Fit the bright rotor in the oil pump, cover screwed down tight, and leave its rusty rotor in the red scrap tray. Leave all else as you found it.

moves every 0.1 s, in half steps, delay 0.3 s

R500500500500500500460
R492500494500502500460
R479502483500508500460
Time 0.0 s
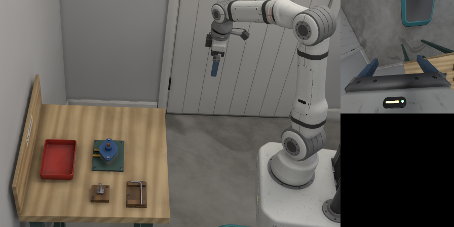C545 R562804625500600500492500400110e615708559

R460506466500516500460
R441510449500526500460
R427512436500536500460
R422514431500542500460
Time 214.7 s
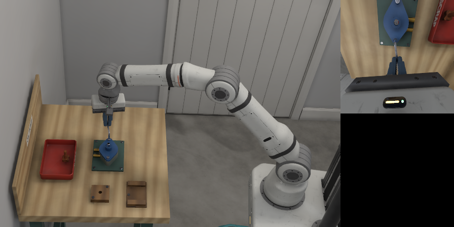C545 R469842577497600503402497481004e560767555

R528508500498528494500
R528506498500528492500
R528506498498528492500
R528508496498528492500
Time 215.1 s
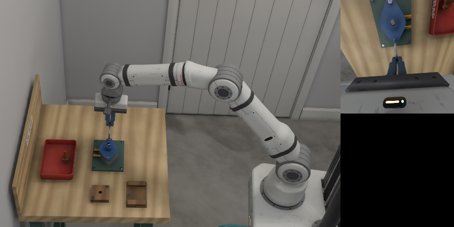C545 R472842577497600503400497502004e562764555

R530508494498528494500
R531508492498528494500
R531508492496530492500
R529508490496528492500
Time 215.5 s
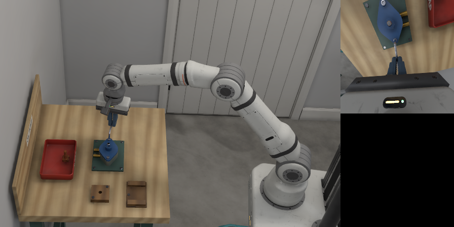C545 R474842577497600504402497518004e563763554

R529508488496528494500
R529508486496528494500
R529508486496528492500
R529508484494528492500
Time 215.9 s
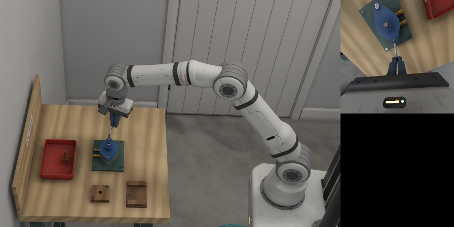C545 R476842577498600504406496535004e565761554

R529508482494530492500
R527508479494530494500
R527508479494528494500
R525508477494528494500
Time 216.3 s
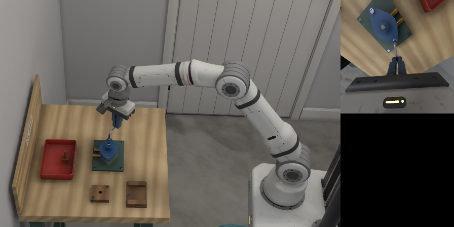C545 R478842576498600504414496552004e567760553

R525510475494530492500
R526510473494530494500
R524510473494528494500
R522510471494528494500
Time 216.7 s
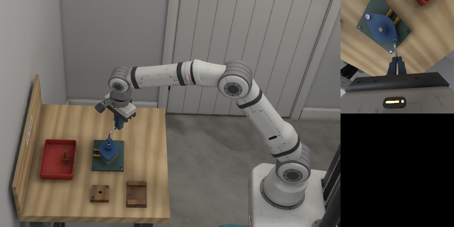C545 R479842574499600504425496566005e568759552

R522510471494528494500
R520510473494520494500
hold
hold
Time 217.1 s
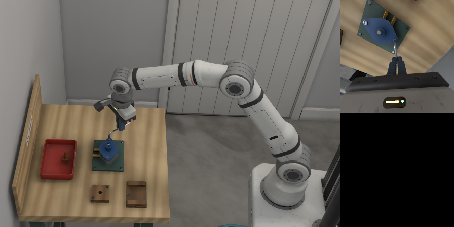C545 R481842573500600504439496579005e569758552

R511508483492500494500
R507506488492494494500
R500504498494486496500
R494504508496480498500
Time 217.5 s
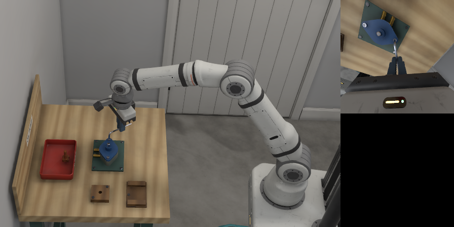C545 R481842572500600504442496582005e569757551

R494504508498486498500
R496504506
hold
hold
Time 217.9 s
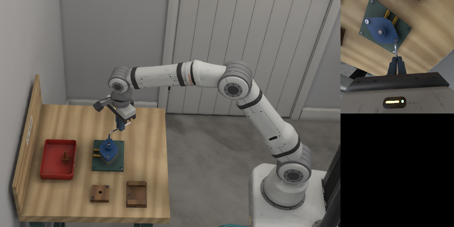C545 R481842573502600502433500575004e567759552

R498500500
R498496500
R498492500
R498488500500500502500
R500488500
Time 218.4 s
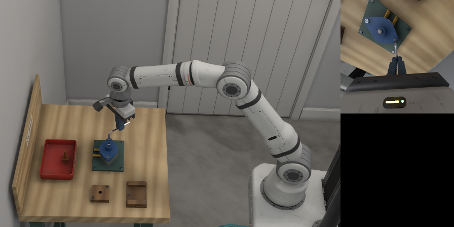C545 R481842573502600502433500574004e567760553

hold
hold
hold
R500488494500492502500
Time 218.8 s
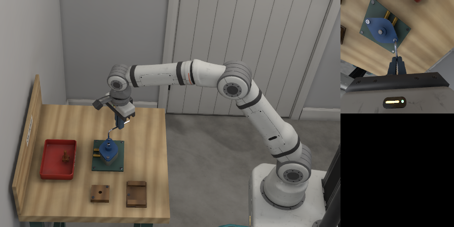C545 R480840573502600502433500574004e567759553

R503476486502480504500
R510476469504458506500
R517484453506438506500
R519494445508428504500
R517498447508424504500
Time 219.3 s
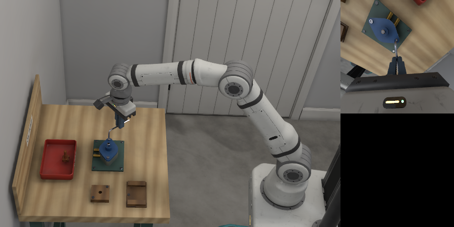C545 R481837572500600502428499569004e569758552

R515500451508424504500
R515498455510424505500
R514498457512424505500
R514498457512424505500
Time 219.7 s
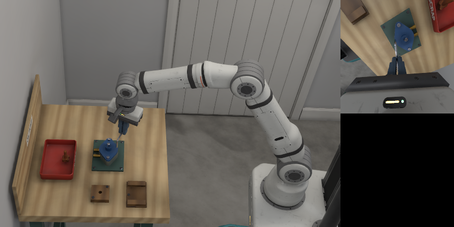C545 R484836562494600506404493526004e576752546

R512498459512426505500
R512498461514426505500
R512500461516426505500
R512500461516426505500
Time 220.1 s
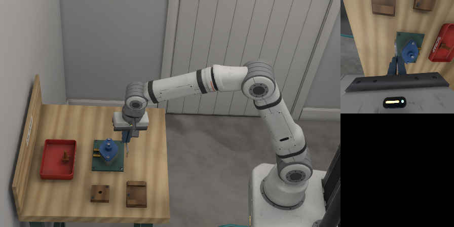C545 R487835552486599509405489470004e583748542

R510498463516426505500
R510498463518426505500
R512498461520426505500
R512498461522426505500
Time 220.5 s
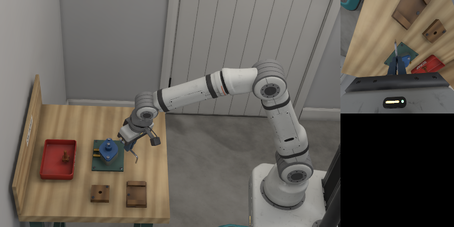C545 R489835543477597510436492424004e589745538

R510498463522426505500
R510498463524426507500
R512498461524428507500
R512498459524428507500
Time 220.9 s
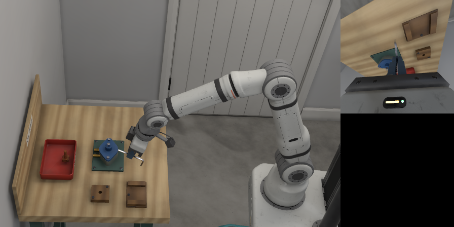C545 R492835534467594509492506401004e596742536

R510498457526428507500
R512498457528430510500
R515498455528430510500
R515502455528430510500
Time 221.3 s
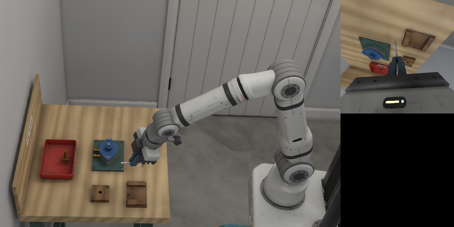C545 R494835527459591506537522410004e600740535

R513510455530432508500
R512522461530434506500
R507542476528438502500
R502556492528446500500
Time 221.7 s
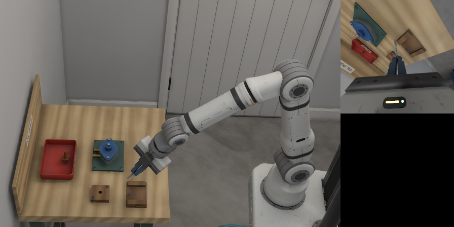C545 R496835517451587501573542446004e604739534

R500552498520462499500
R504540498512478501500
R508526502506490500500
R512518501
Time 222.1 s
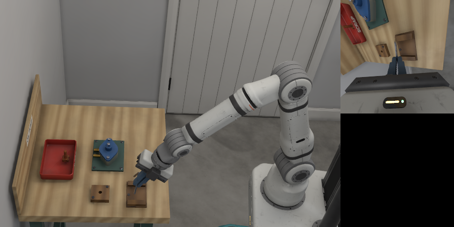C545 R498843512450586497586550493004e602740532

R512512501
R512512501
R512516501
R510520501
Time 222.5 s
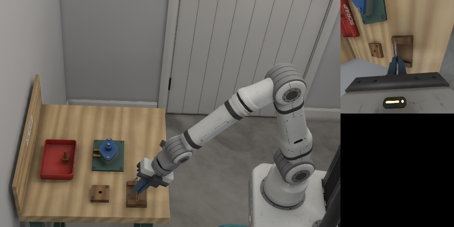C545 R499850512450587497586550505004e599741531

R508520500
R506518500
R504514502
R502512502
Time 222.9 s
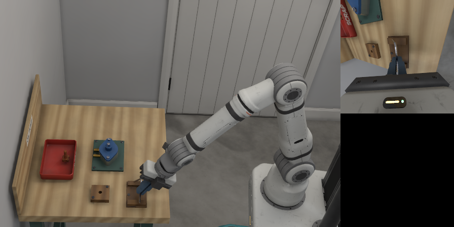C545 R502852512450586497586550506005e599741531

hold
R500508500502500498510
R500502500502500500508
hold
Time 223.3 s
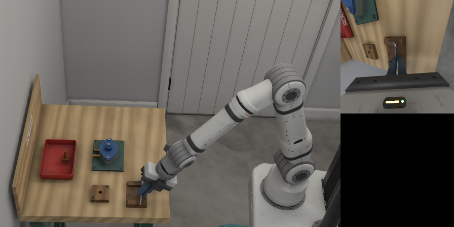C545 R502855512450586496586550505005e598741531

hold
hold
hold
R506488500
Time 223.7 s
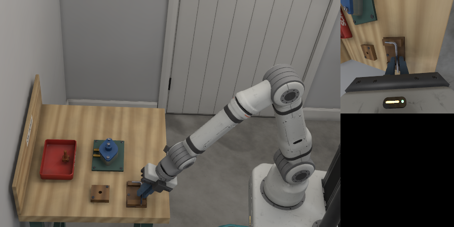C545 R502856512450587497586550505012e597742530

R512472501
R516450501498498506500
R514434501495498514540
R508418500495500520540
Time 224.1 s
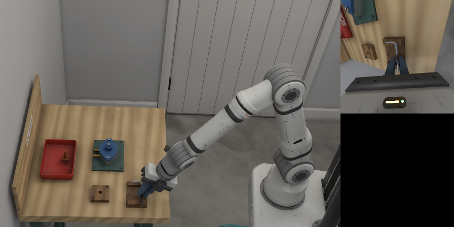C545 R503854512450587497586550505012e598741531

R500410498495500522540
R496414498495500520540
R496424500495500518540
R496442500495500514540
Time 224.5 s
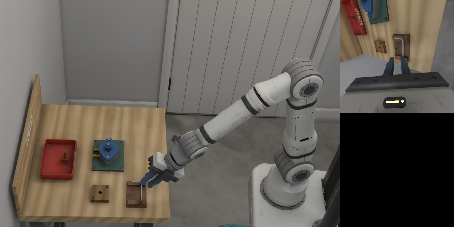C545 R505839512441581494580559504023e610738534

R496460500497500510540
R498480500500500504540
R500494500500500502540
R500500500500500500538
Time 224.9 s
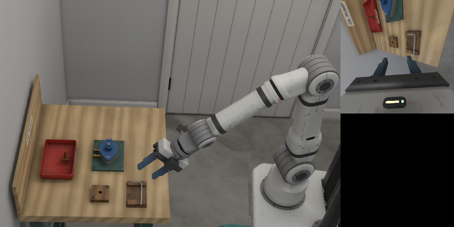C545 R504824512432572492572569502063e623736537

hold
hold
hold
hold
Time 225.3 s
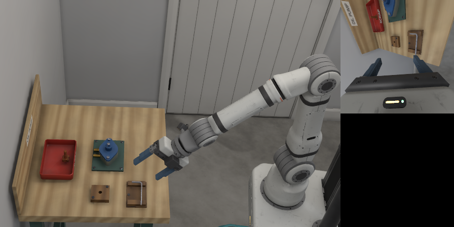C545 R504823512431572492572569502099e623736537

hold
hold
hold
hold
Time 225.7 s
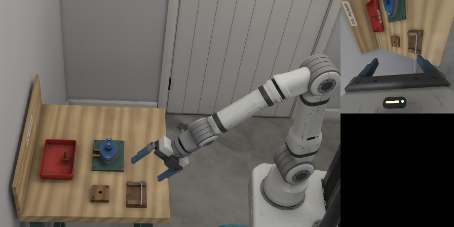C545 R504823512431572492572569502110e623736537

hold
hold
hold
hold
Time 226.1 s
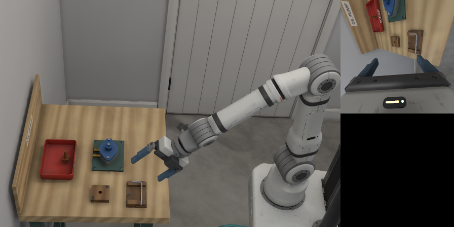C545 R504823512431572492572569502110e623736537

hold
hold
hold
hold
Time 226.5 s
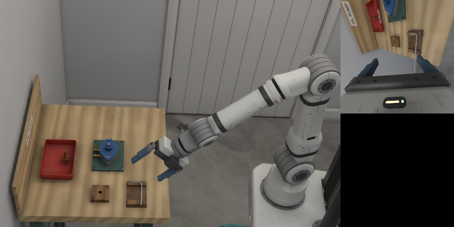C545 R504823512431572492572569502110e623736537

done
